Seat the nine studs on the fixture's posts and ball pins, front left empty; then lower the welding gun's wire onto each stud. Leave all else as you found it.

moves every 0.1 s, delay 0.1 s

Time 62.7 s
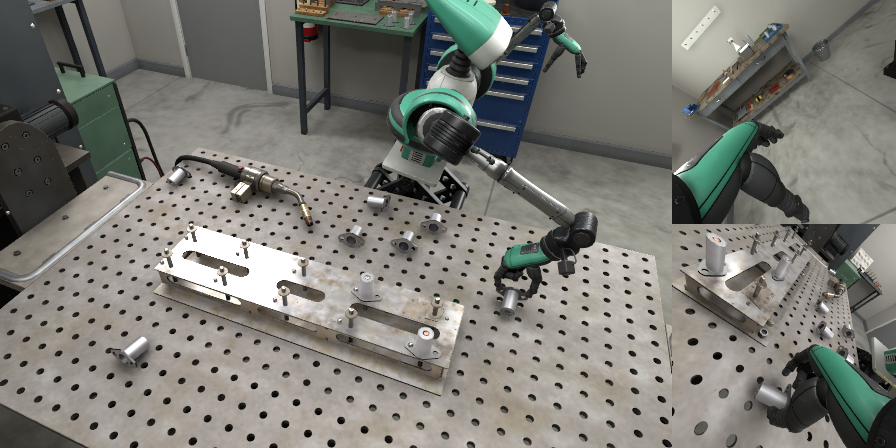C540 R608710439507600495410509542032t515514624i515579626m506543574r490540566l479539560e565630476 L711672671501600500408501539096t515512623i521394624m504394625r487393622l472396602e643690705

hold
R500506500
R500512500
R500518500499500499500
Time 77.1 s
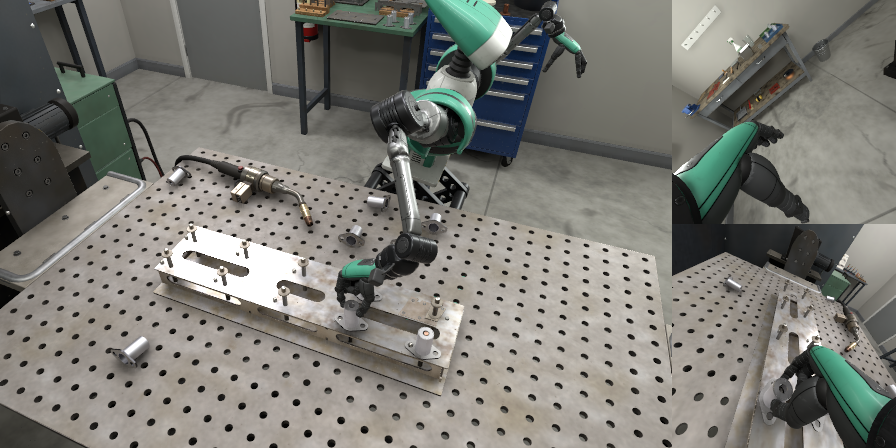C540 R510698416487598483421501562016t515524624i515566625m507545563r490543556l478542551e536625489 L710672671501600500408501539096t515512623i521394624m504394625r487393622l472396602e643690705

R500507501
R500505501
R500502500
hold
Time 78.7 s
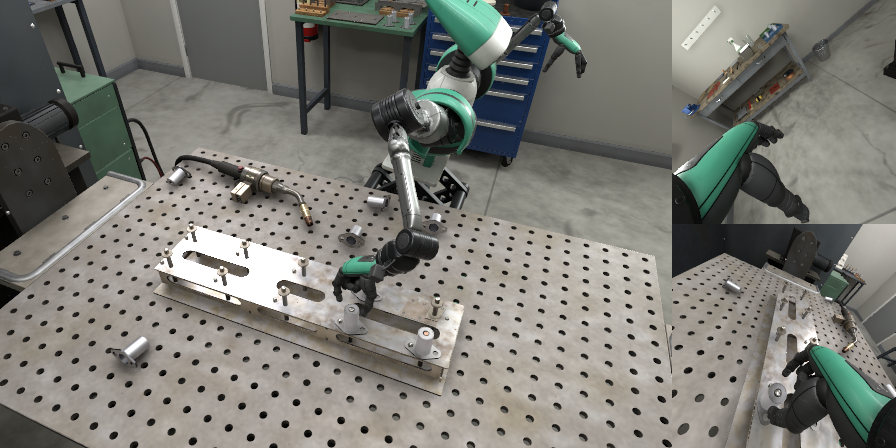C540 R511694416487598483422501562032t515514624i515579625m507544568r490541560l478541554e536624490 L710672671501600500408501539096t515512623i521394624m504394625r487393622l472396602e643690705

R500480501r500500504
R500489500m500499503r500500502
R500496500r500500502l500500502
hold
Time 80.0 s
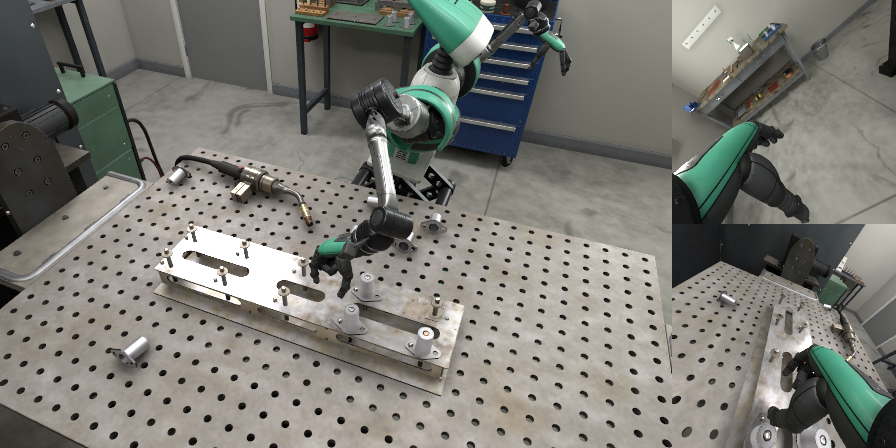C540 R496686422487598483422501562032t515514624i515580625m507543574r490541566l478539560e522621497 L696672677501600500408500539096t515512623i521394624m504394625r487393622l472396602e628690711

B434499499
B430499499
B428500500
B427500499
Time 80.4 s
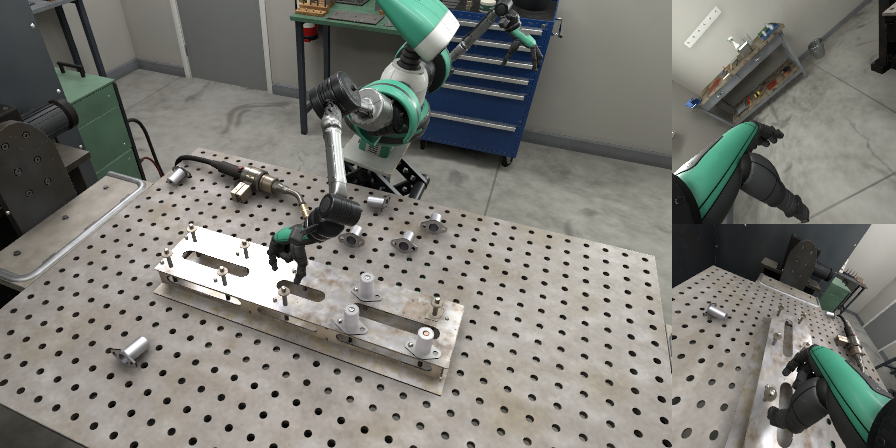C540 R471686432487598483422501562032t515514624i515580625m507543574r490541566l478539560e498621507 L672672686501600500408500539096t515512623i521394624m504394625r487393622l472396602e604690721

B427499499
B429499499
B432499500
B437500500
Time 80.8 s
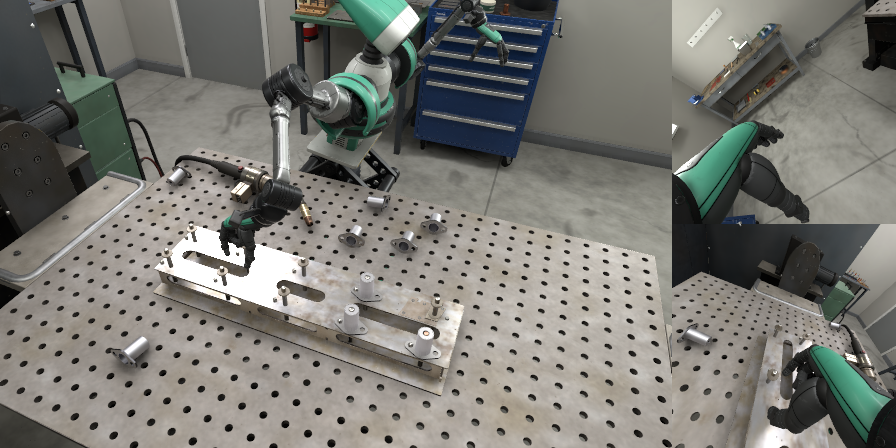C540 R443686444487598483422501562032t515514624i515580625m507543574r490541566l478539560e470621519 L644672698501600500408501540096t515512623i521394624m504394625r487393622l472396602e577690732

B443500500
B450500499
B458499499
B467499500
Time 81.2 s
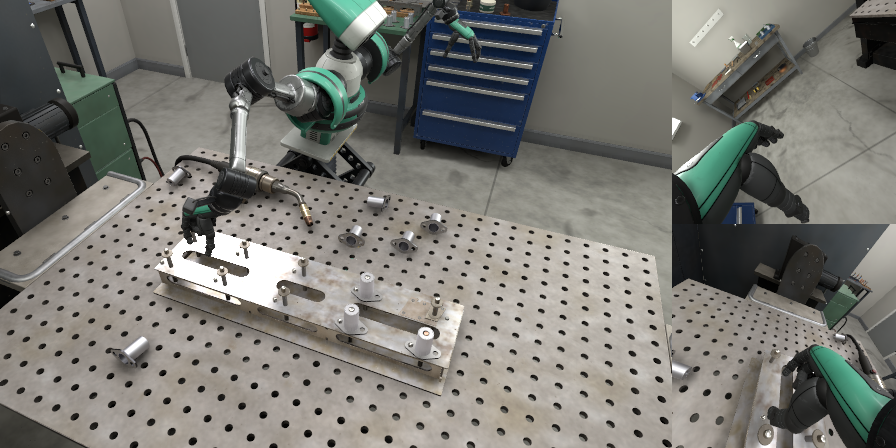C540 R421686454488598483422501562032t515514624i515580625m507543574r490541566l478539560e448621528 L622672707501600500408501540096t515512623i521394624m504394625r487393622l472396602e555690742

B476500500
B486500500
hold
hold
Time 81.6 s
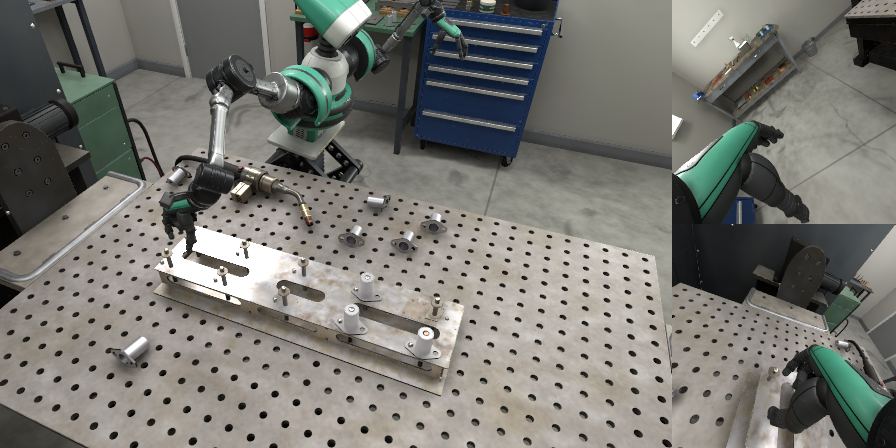C540 R410687458488598483422501562032t515514624i515580625m507543574r490541566l478539560e438621532 L612672711501600500408501540096t515512623i521394624m504394625r487393622l472396602e545690746

hold
hold
hold
hold
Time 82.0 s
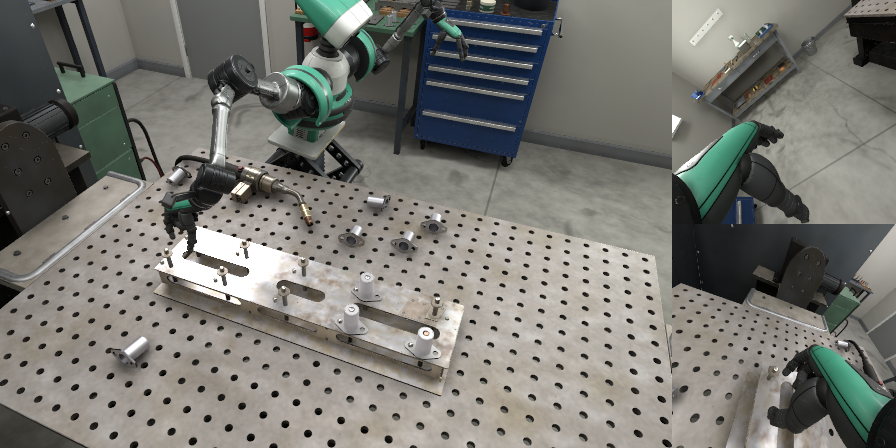C540 R411687457487598483422501562032t515514624i515580625m507543574r490541566l478539560e438621532 L613672711501600500408501540096t515512623i521394624m504394625r487393622l472396602e545690746

hold
hold
hold
R504499498500498500500
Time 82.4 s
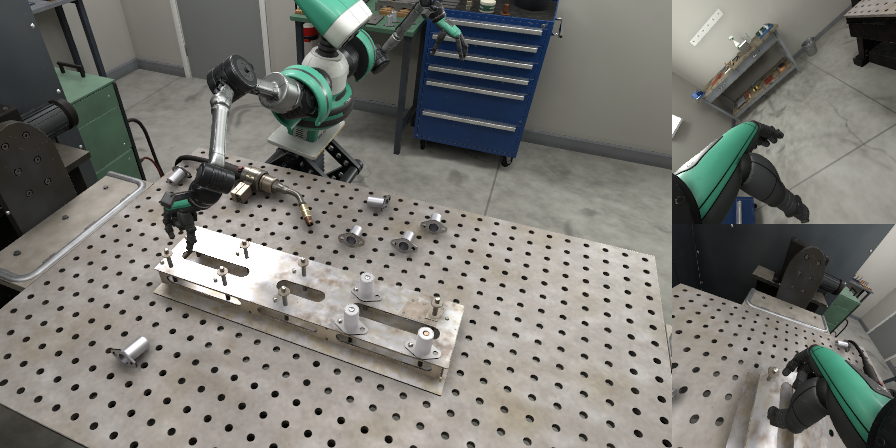C540 R411687457487598483422501562032t515514624i515580625m507543574r490541566l478539560e438621532 L613672711501600500408501540096t515512623i521394624m504394625r487393622l472396602e545690746

R511499495501494499500
R521498492502489499500
R531498489503484499500
R540498486504479498500
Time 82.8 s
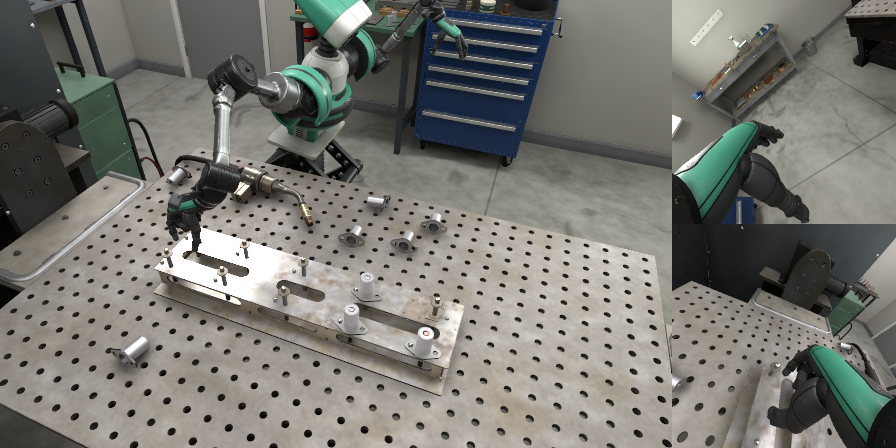C540 R417686455490598483416501554032t515514624i515580625m507543574r490541566l478539560e440620532 L612672711501600500408501540096t515512623i521394624m504394625r487393622l472396602e545690746

R550498485505475498500
R559498485506471499500e515494496
R569497487507466499500e518493496
R577497490507462499500e518493497
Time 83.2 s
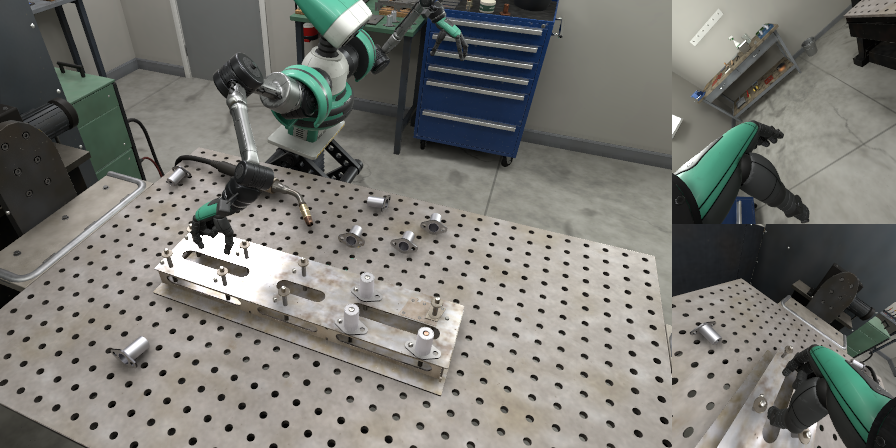C540 R435686450496599488403499525032t515514624i515580625m507543574r490541566l478539560e444619530 L612672711501600500408501540096t515512623i521394624m504394625r487393622l472396602e545690746

R585497495508458500500
R591497501508455502500
R596498509508453504500
R599499517508450505500
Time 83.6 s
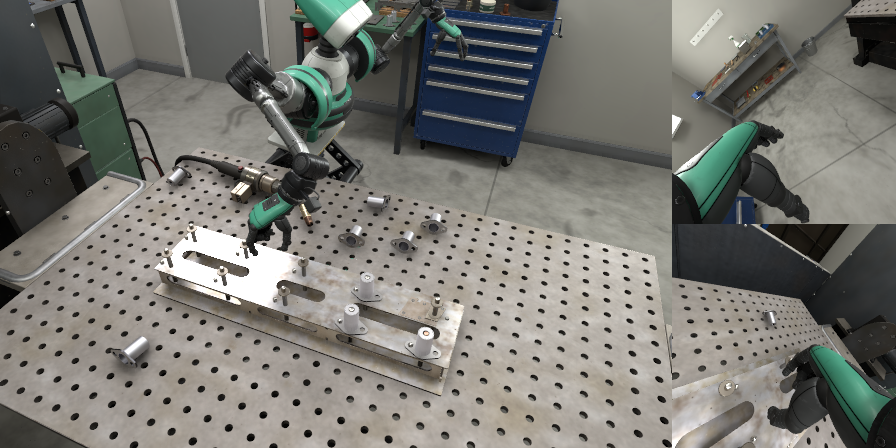C540 R469684448499600499406499467032t515514624i515580625m507543574r490541566l478539560e452617528 L613672711501600500408501540096t515512623i521394624m504394625r487393622l472396602e545690746

R600499525508449506500
R599499534507448506500
R596499543505447507500e520499496
R590498550503447508500e518501496
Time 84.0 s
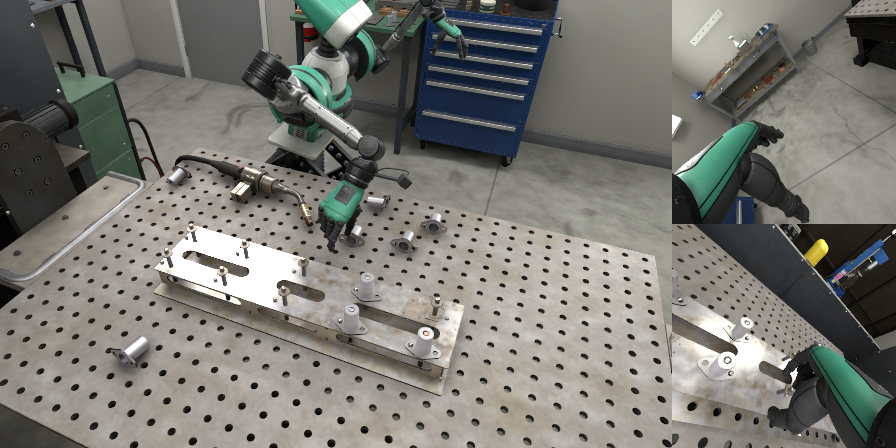C540 R510684457487599506450499413032t515514624i515580625m507543574r490541566l478539560e462616527 L613672711501600500408501540096t515512623i521394624m504394625r487393622l472396602e545690746

R583498555502448508500e518503496
R576497559501450508500e518503496
R568496562500452507500e516504496
R559494563498455506500e514504497
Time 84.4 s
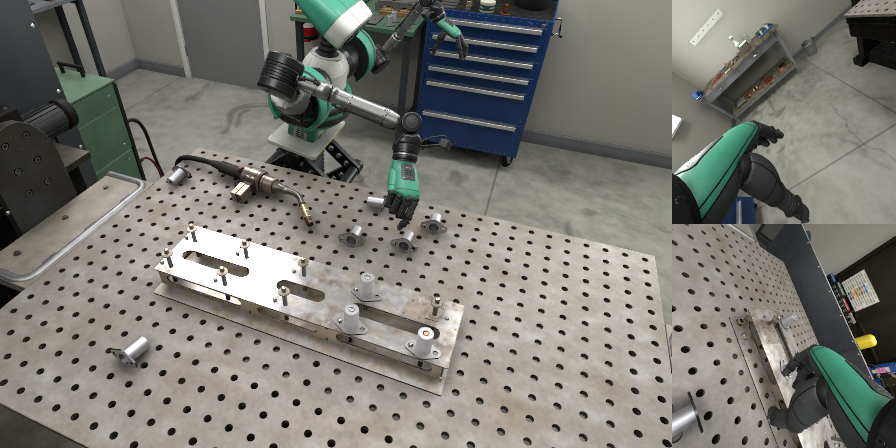C540 R544684479473596495521501402032t515514624i515580625m507543574r490541566l478539560e470616525 L613672711501600500408501540096t515512623i521394624m504394625r487393622l472396602e545690746

R550494561497458505500e513506497
R543493558496462504500e512505497
R535493554496466503500e510505497
R528492548495470502500e508505497
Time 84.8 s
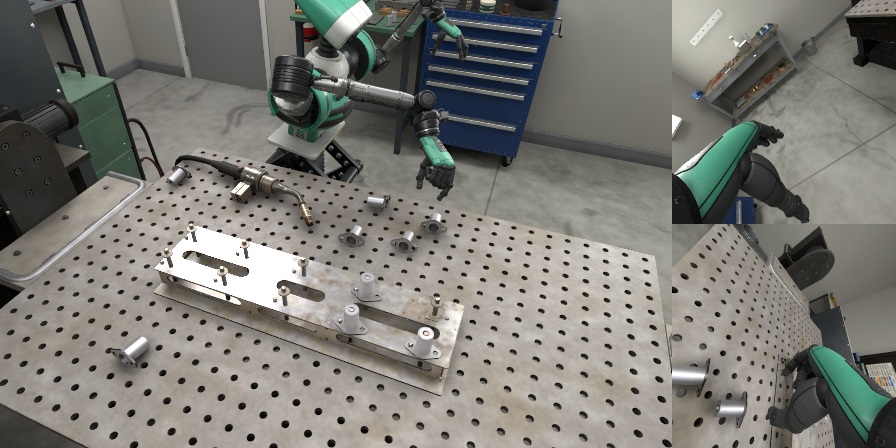C540 R566682502473593474573502432032t515514624i515580625m507543574r490541566l478539560e477618524 L613672711501600500408501540096t515512623i521394624m504394625r487393622l472396602e545690746

R521493541496475501500e507505497
R516493533496480500500e505504497
R511495525497485500500e504503498
R507497516499490500500e502503499
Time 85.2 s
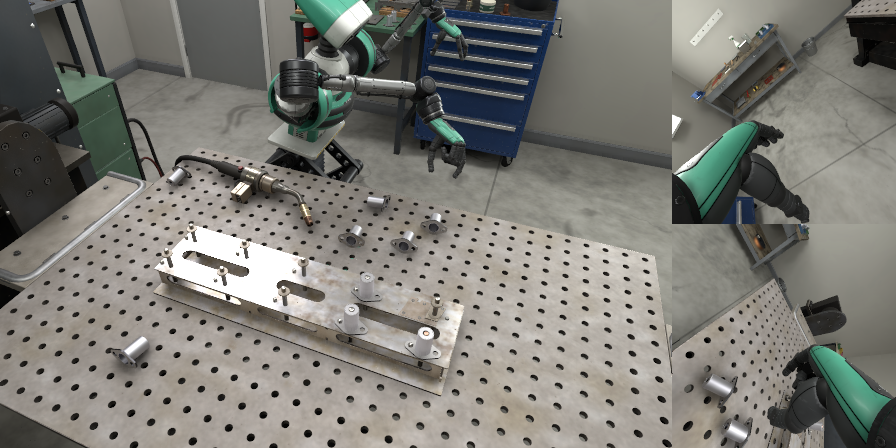C540 R576679519483590459593500462032t515514624i515580625m507543574r490541566l478539560e480619523 L613672711501600500408501540096t515512623i521394624m504394625r487393622l472396602e545690746

R503498508500495500500e501502499
hold
hold
hold
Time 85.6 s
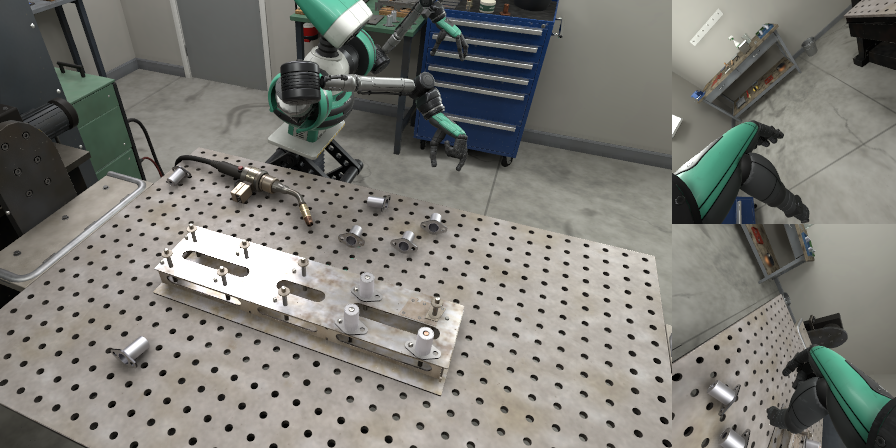C540 R578678524487589456596500471032t515514624i515580625m507543574r490541566l478539560e481620523 L613672711501600500408501540096t515512623i521394624m504394625r487393622l472396602e545690746

hold
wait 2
R499500500
hold
hold
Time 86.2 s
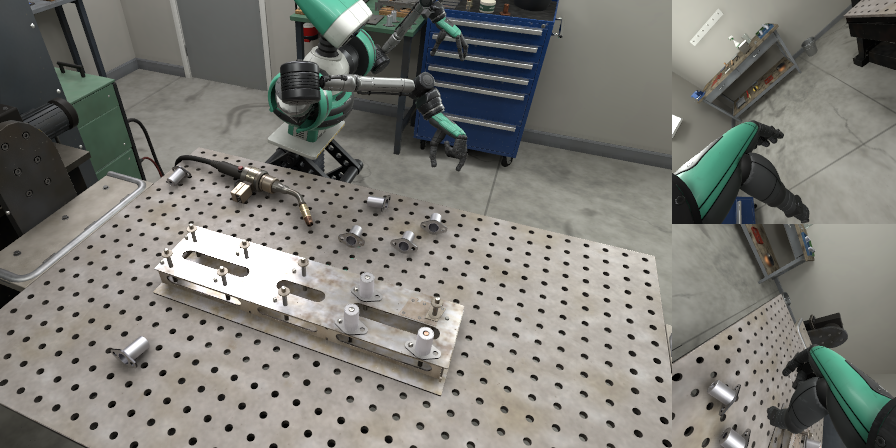C540 R578678524487589457596500471032t515514624i515580625m507543574r490541566l478539560e481620523 L613672711501600500408501540096t515512623i521394624m504394625r487393622l472396602e545690746

hold
R500511500
R500524500
R500538500
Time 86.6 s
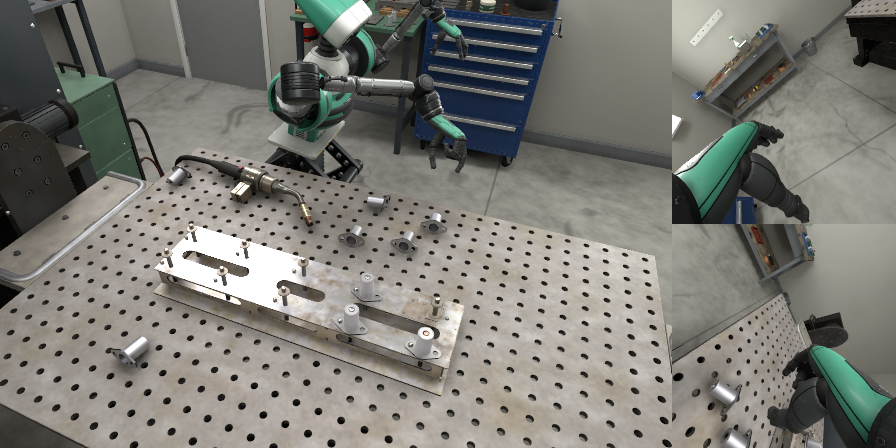C540 R577681524487589457596500471032t515514624i515580625m507543574r490541566l478539560e481620523 L612672711501600500408501540096t515512623i521394624m504394625r487393622l472396602e545690746

R500545500
R499549500e514513495
R499548500e515515495
R499541500e513513496
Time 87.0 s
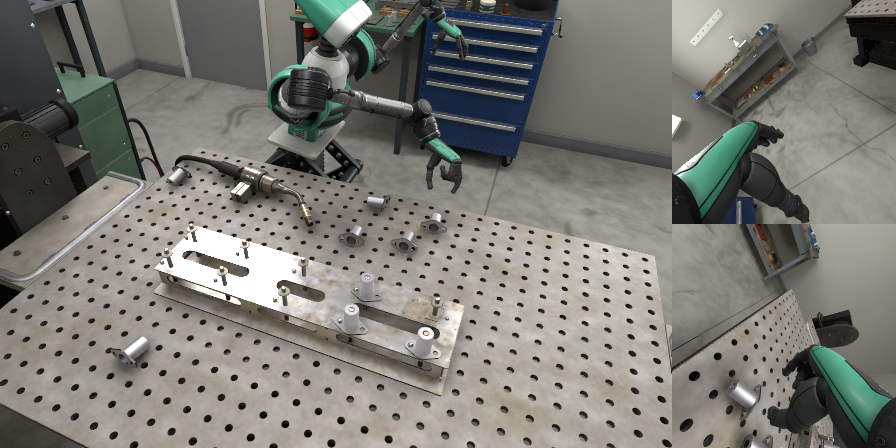C540 R577702524487589457596500471032t515514624i515580625m507543574r490541566l478539560e487625521 L613672711501600500408501540096t515512623i521394624m504394625r487393622l472396602e545690746

R500531500e512510498
R500516500
hold
hold
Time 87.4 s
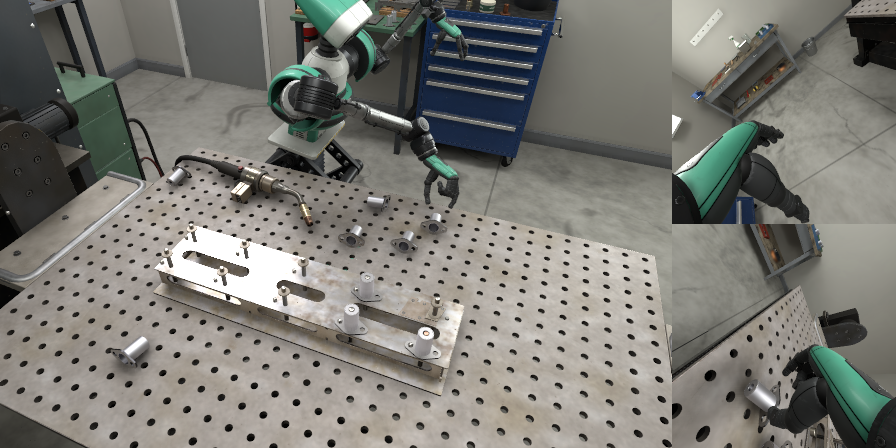C540 R577710523487589457596500471032t515514624i515580625m507543574r490541566l478539560e490628520 L613672711501600500408501540096t515512623i521394624m504394625r487393622l472396602e545690746

R500500500499500500500
R500500500
hold
R500500500
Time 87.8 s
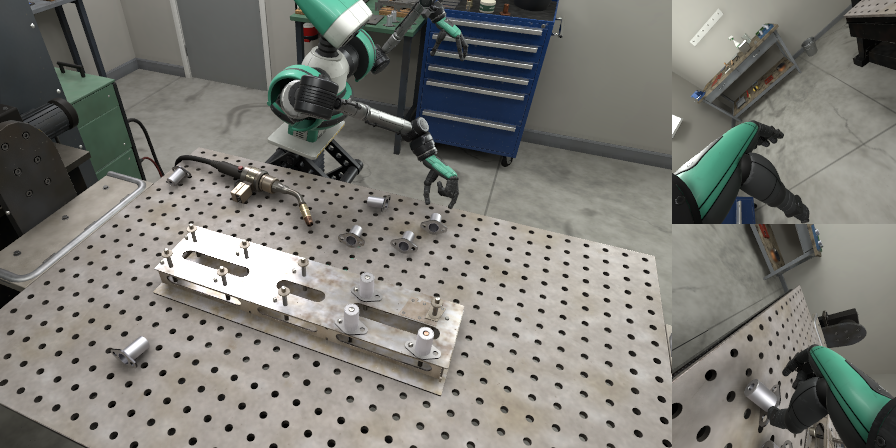C540 R577710523487589456596500471032t515514624i515580625m507543574r490541566l478539560e490628520 L613672711501600500408501540096t515512623i521394624m504394625r487393622l472396602e545690746

R499506500
R498513500
R497519499
R497522499t500503500i500497500
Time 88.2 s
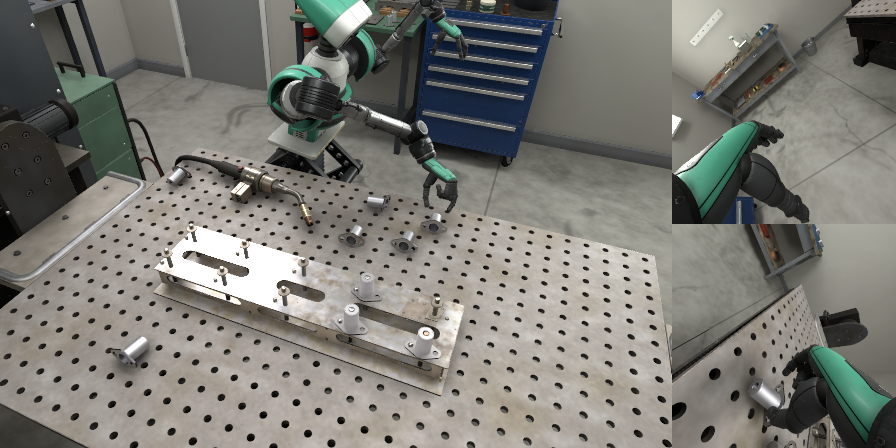C540 R577714523487589456596500471032t515514624i515580625m507543574r490541566l478539560e491628520 L613672711501600500408501540096t515512623i521394624m504394625r487393622l472396602e545690746

R498520498t500505500i500495500
R498516498i500495500
R499512498t500504500i500495500
R499509498t500504500i500495500
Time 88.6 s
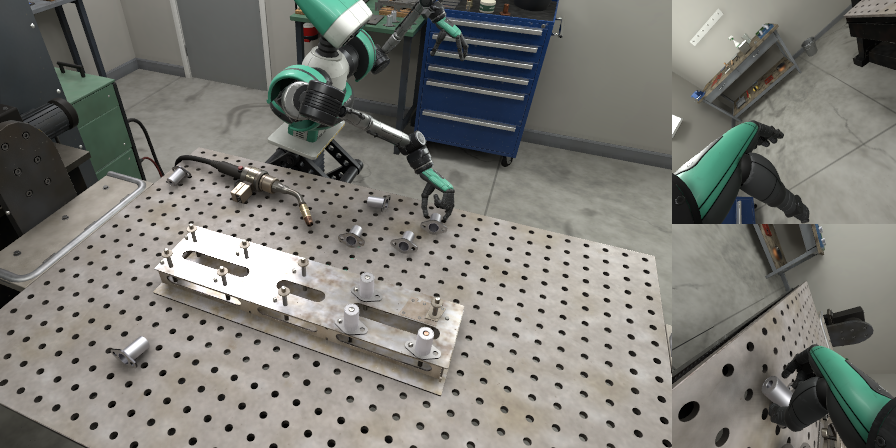C540 R576721523487589456596500471026t515518624i515575625m507543574r490541566l478539560e494631520 L613672711501600500408501540096t515512623i521394624m504394625r487393622l472396602e545690746

Ri500495500
Rt500503500i500494500
Rt500503500i500497500
Rt500503501i500500499
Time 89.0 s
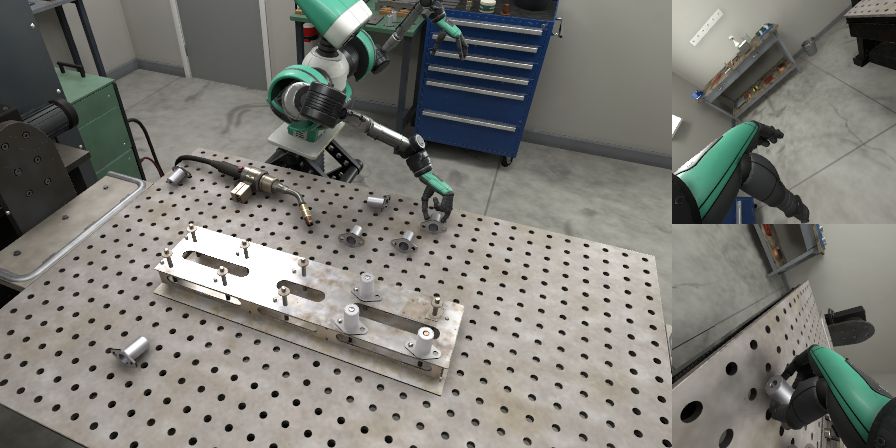C540 R576723522487589456596500471019t515522624i515569626m507543574r490541566l478539560e494632519 L613672711501600500408501540096t515512623i521394624m504394625r487393622l472396602e545690746

Rt500504500
Rt501500500i500498500
Rt501510498i502488498m500500499r500500498l500500499
R499500500t502520494i503477494m500500497r500500497l501500497
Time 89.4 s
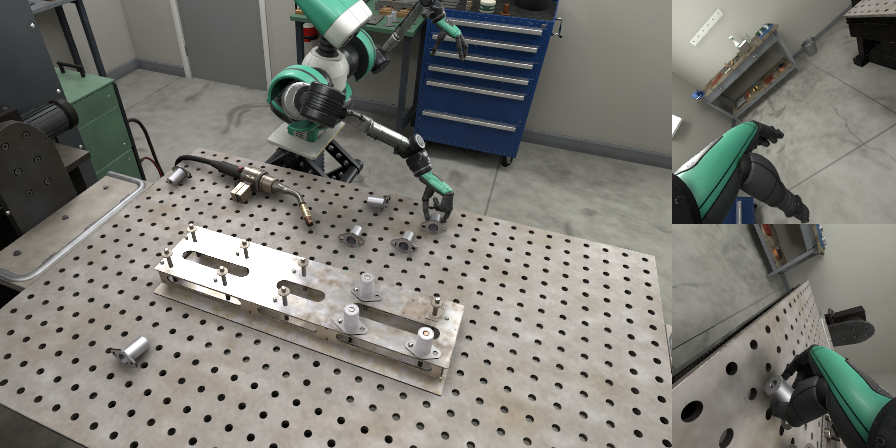C540 R576723522487589456596500471016t515525624i515568625m507543573r490541566l478539560e494632519 L613672711501600500408501540096t515512623i521394624m504394625r487393622l472396602e545690746

Rt502527491i504472490
R499499499501501500500m500500497r500500497l501501497
R499494495503503497500t503527491i505472490m500500497r500500497l501500497
R499489490506506494500m500500497l500500498
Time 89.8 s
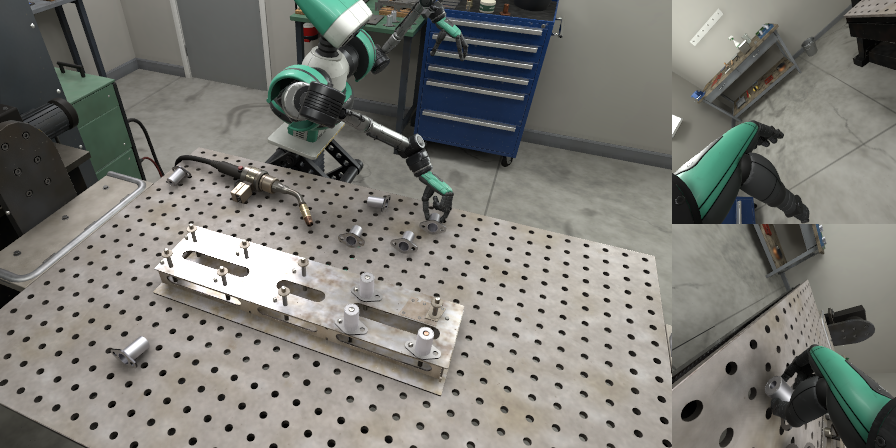C540 R576723522487589457595500470014t515526624i515566625m507543570r490541562l479540556e494632519 L613672711501600500408501540096t515512623i521394624m504394625r487393622l472396602e545690746

R498486486509508491500i505473490m500500497r500500497l500500498e472509489
R498485484511509489500m500500497l500500498
R498485483511510488500t503528490m500500497r499500497l500501498
R498486482511510488500
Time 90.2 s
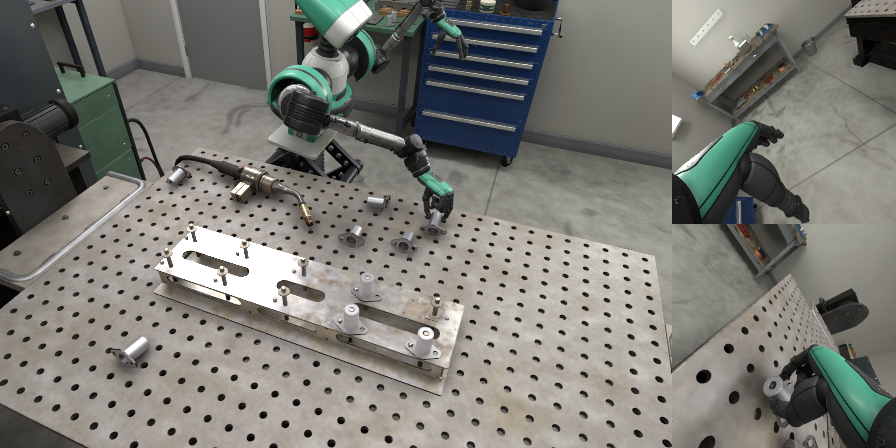C540 R576718517495595470591492459014t515526624i519566626m507543566r491540559l479540553e484635516 L613672711501600500408501540096t515512623i521394624m504394625r487393622l472396602e545690746

R497488482511510488500m500501498r500501498l500501498
R497489482511510488500
R497490482511510488500
R497492482512510488500t506527490m500501499r499501499l500501499
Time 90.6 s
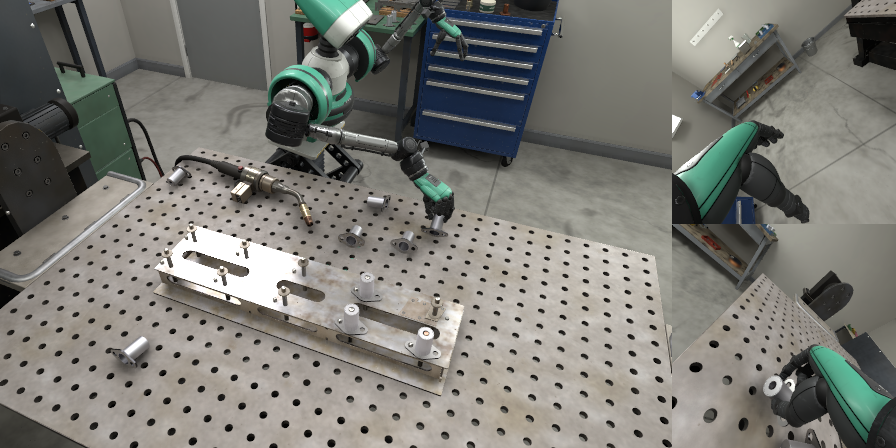C540 R575713510508599485582485445014t514526624i519566626m507544564r490541557l479541551e472641513 L613672711501600500408501540096t515512623i521394624m504394625r487393622l472396602e545690746

R497494483512510489500
R497495484512510489500
R498496485511510488500r500501499
R497497484511510488500
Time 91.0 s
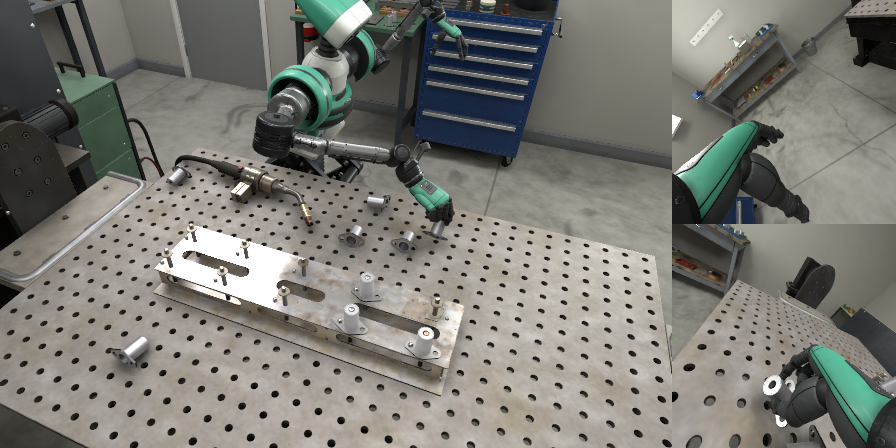C540 R575711503526597502568483429014t516526624i519566626m507545563r490542556l478542551e461650512 L613672711501600500408501540096t515512623i521394624m504394625r487393622l472396602e545690746

R497497484512510488500
R497498485512510488500
R497500485512510488500
R497502484512510488500t506527490
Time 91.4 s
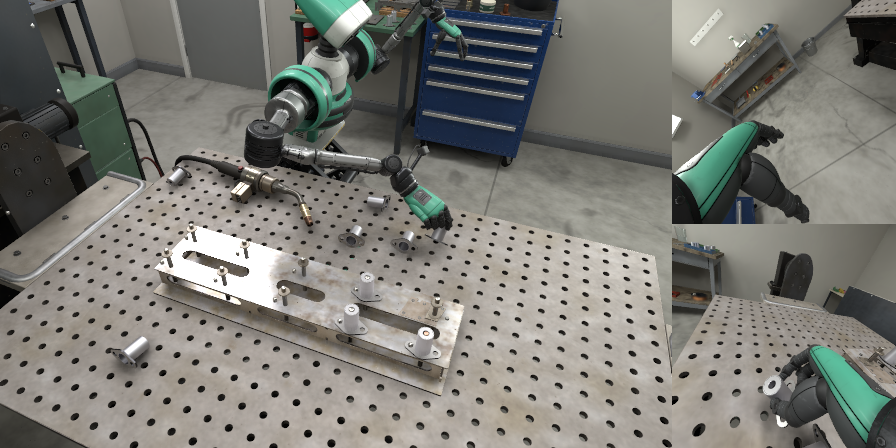C540 R574710497543590513555485417014t516526624i519566626m507545563r490543556l478542551e455657512 L613672711501600500408501540096t515512623i521394624m504394625r487393622l472396602e545690746

R497505484511510488500
R497507485511510488500
R496509486511510489500
R496509486511510489500
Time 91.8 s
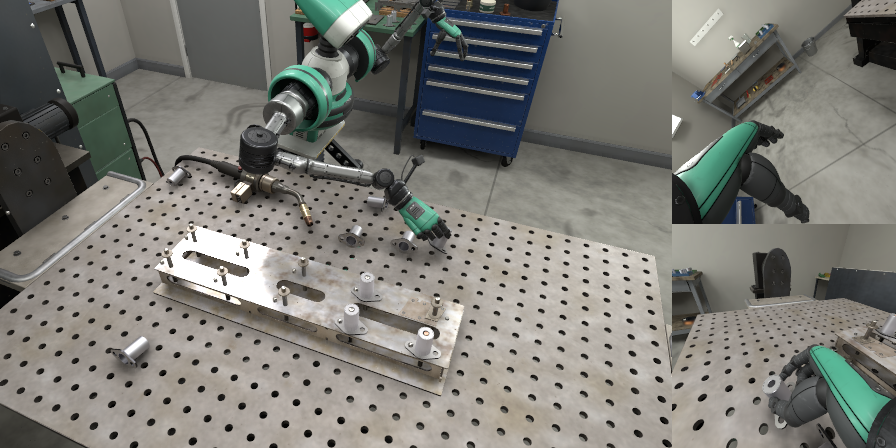C540 R574712491558580518542491410014t519526624i519566626m507545563r490543556l478542551e452661513 L613672711501600500408501540096t515512623i521394624m504394625r487393622l472396602e545690746

R497509487510509490500
R498508490508507492500
R499508493506505494500
R499507495504503496500t502521494i500478492
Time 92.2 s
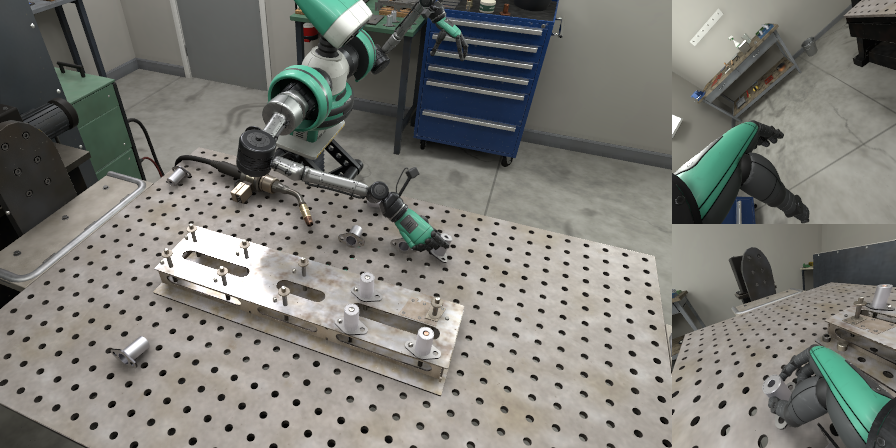C540 R573715487569569521530498405014t519526624i519566626m507545563r490543556l478542551e451663514 L613672711501600500408501540096t515512623i521394624m504394625r487393622l472396602e545690746

R499504497502502498500t500507498i499493498
R499502499t500499500i501500500
Rt500499500i502502500
Rt500499500i501502500
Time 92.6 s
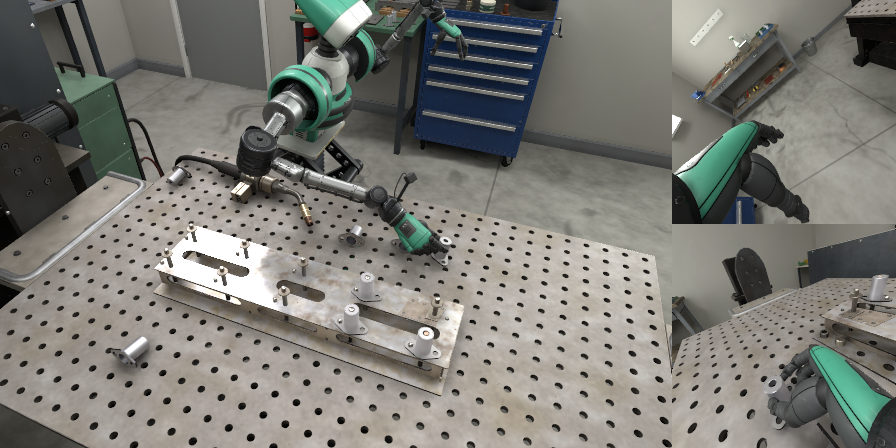C540 R573717485572566521528500404017t519524624i518568626m507545563r490543556l478542551e451663513 L613672711501600500408501540096t515512623i521394624m504394625r487393622l472396602e545690746

Rt500499500i501502500
Rt500494500i501505500m500499502r500499502l500499501
Rt498489500i499511500m500499505r500497503
Rt497492500i497509500m500498507r500498506l500499504
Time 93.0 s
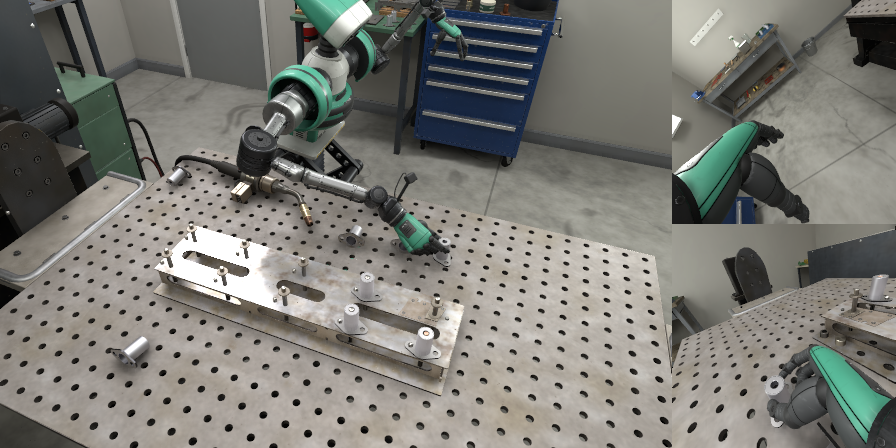C540 R573717486572566521528500404023t519520624i519572626m507544564r490542557l478541551e451662513 L613672711501600500408501540096t515512623i521394624m504394625r487393622l472396602e545690746

Rm499499507r500499504l501499503
Ri498501500m499500506r500500503l501499506
R501498500499500504500t499500500r500501504
R501496500497500509500i499500500r500500504l500499504
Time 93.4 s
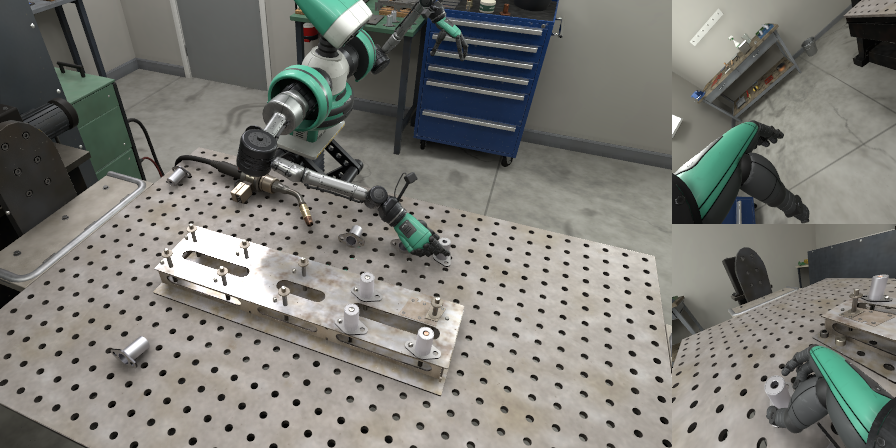C540 R573717486572567521528500404032t516514624i516579626m506543573r490540562l479540556e451662513 L613672711501600500408501540096t515512623i521394624m504394625r487393622l472396602e545690746

R502494500496500514500r500500502l500500502
R502494500495500517500m500500501r500500502
R502494500494500519500e521479495
R502494500494500519500
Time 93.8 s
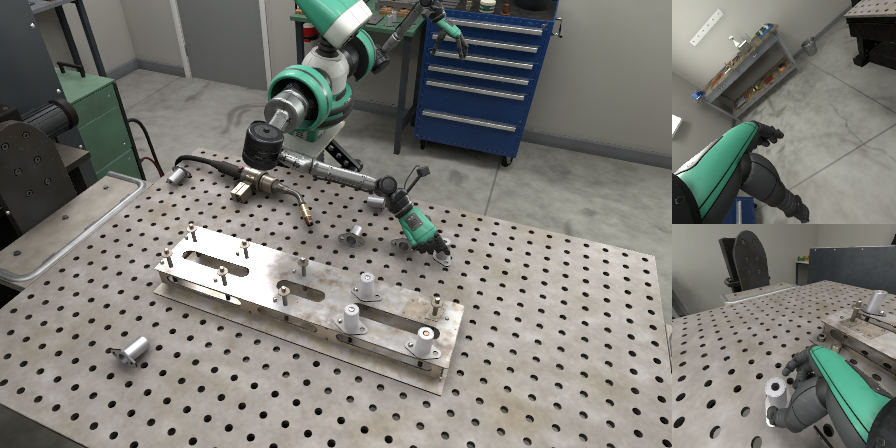C540 R573716485556581516528500404032t515514624i515579626m506544574r490540565l478539559e456657512 L613672711501600500408501540096t515512623i521394624m504394625r487393622l472396602e545690746

R502495501495500518500
R502494500495500518500
R502494500495500518500
R502494501495500518500
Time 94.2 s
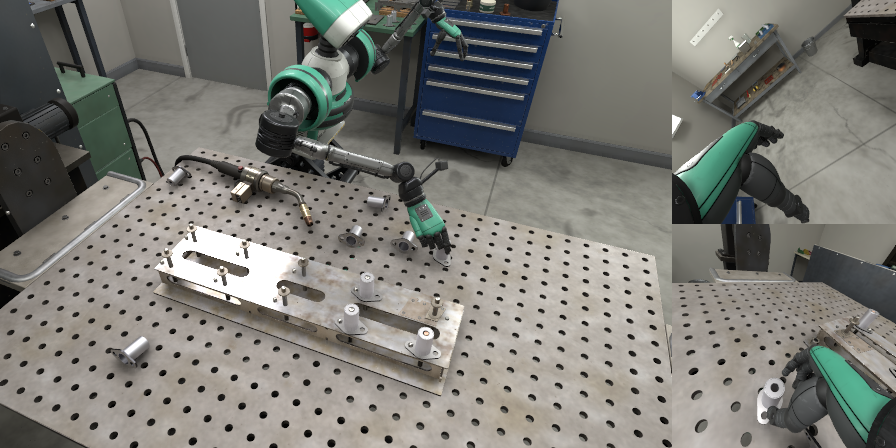C540 R573714485533594510528500404032t515514624i515579626m506544574r490540566l478539559e466648512 L613672711501600500408501540096t515512623i521394624m504394625r487393622l472396602e545690746

R502496501495500516500
R502496501496499513500
R501498500498500507500
R500499500499500503500
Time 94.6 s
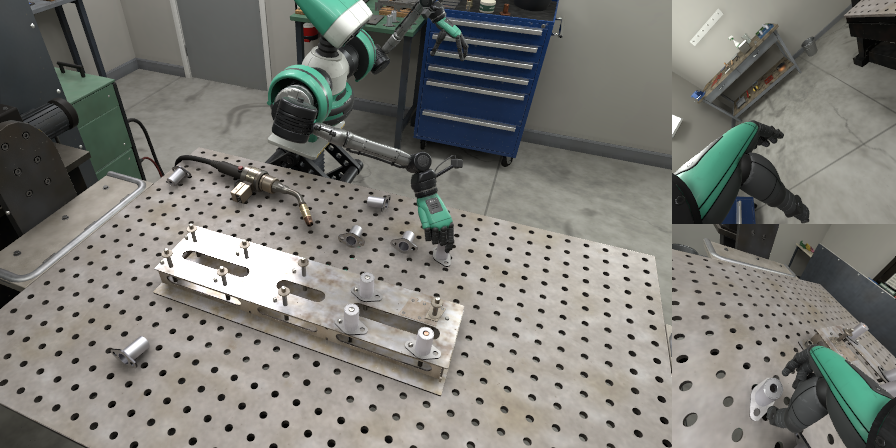C540 R573713485514599504529500404032t515514624i515579626m506544574r490540566l478539559e477639513 L613672711501600500408501540096t515512623i521394624m504394625r487393622l472396602e545690746

hold
hold
R503501502500500499500
R506504504t500503500i500497500
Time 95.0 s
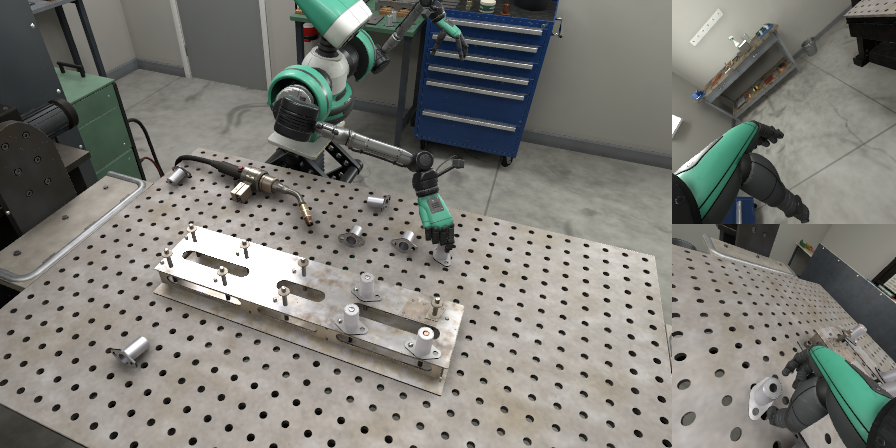C540 R573713485512599504528500404032t515514624i515579626m506544574r490540566l478539559e478638514 L613672711501600500408501540096t515512623i521394624m504394625r487393622l472396602e545690746

R506506505t500505500i500495500
R505506504i500495500
R503505502t500504500i500494500
R501503500t500504500i500494500
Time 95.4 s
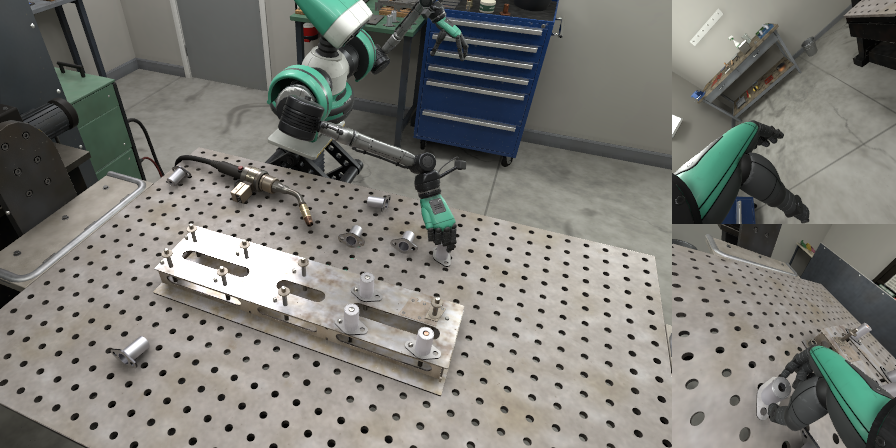C540 R576716487513599504528500404025t516519624i515574626m506544574r490540566l478539559e481638514 L613672711501600500408501540096t515512623i521394624m504394625r487393622l472396602e545690746

Ri500494500
Rt499504500i499494500
Rt499504500i499498499
Rt500504500i500500499
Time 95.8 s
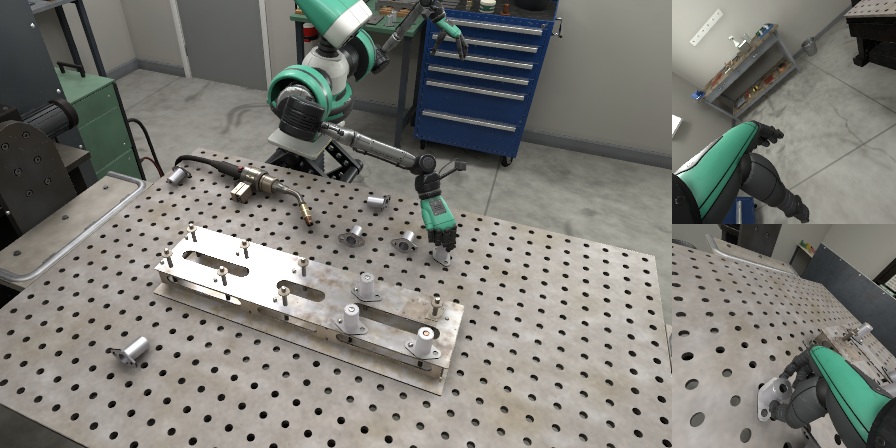C540 R576716487513599504528500404019t515523624i515569626m506544574r490540566l478539559e481638514 L613672711501600500408501540096t515512623i521394624m504394625r487393622l472396602e545690746

Rt500502500i500494499
R500500501499500499500t500505499i501489499m500500498r500500498l501500499
Rt500506498i501488498m500500497r500500497l501500497
Rt501508498m500500497
R499498500t501510498i501490497m500500497r500500497
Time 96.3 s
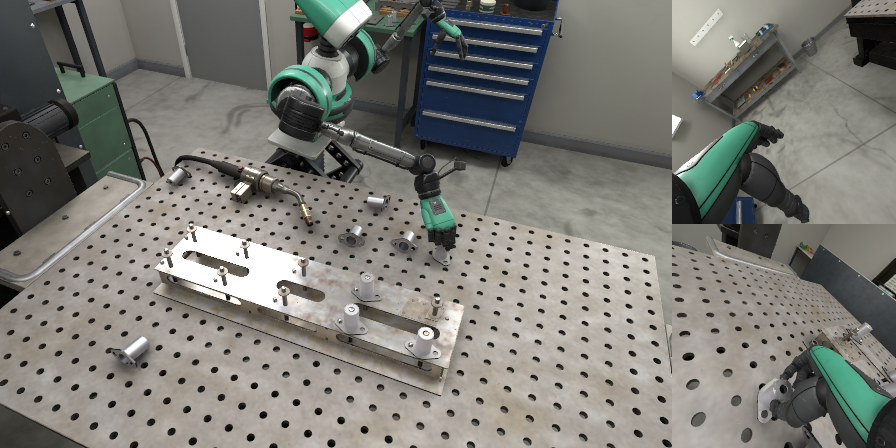C540 R576716487514599503528499404017t515523624i515567626m506544573r490540564l479539558e481638514 L613672711501600500408501540096t515512623i521394624m504394625r487393622l472396602e545690746

R500493500i501490498m500500497r500500497l500500498
R500486501t501511498m500500497l500500498
R498478502t501512498i502489498m500500497r500500497l500501498
R495473504i502489497m500500497l501501498
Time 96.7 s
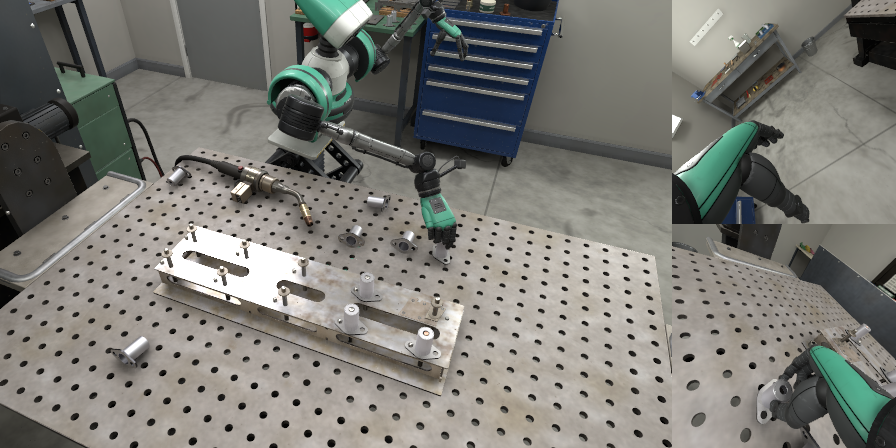C540 R576714487514599503528499404017t515523624i515566626m506544569r490540561l479540555e480637514 L613672711501600500408501540096t515512623i521394624m504394625r487393622l472396602e545690746

R492468508t501514497i502487496m500500497r500501497l500501498
R489465511t501515496i502485495m500500497l500501498e481498500
R489469511t501517496i502484495m500500497r500501498
R490475508t502519495i503482494m500501498l500501498
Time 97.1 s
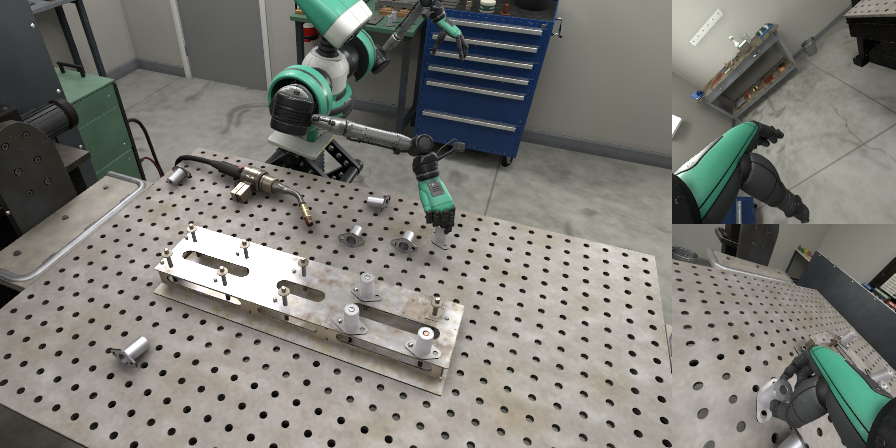C540 R573701490514599503528499404016t515523624i515566626m506544565r490541558l479541553e474635515 L613672711501600500408501540096t515512623i521394624m504394625r487393622l472396602e545690746

R494485505r500501499
Rm500501499
Rr499501499
hold
